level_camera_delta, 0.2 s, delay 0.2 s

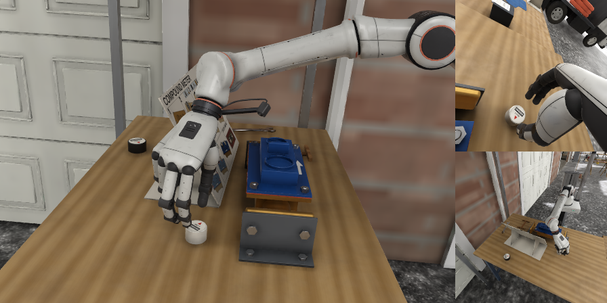R -48 440 706, 0 100 1, -47 1 -88, 58, tips 22 27 177, 34 106 178, 9 106 178, -14 57 94, -30 55 85. Base. Camera 516, 2 40 92, 100 -6 0

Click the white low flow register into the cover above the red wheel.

R511513498t500500500i500500500m500500500r500500500l500500501 B500500500
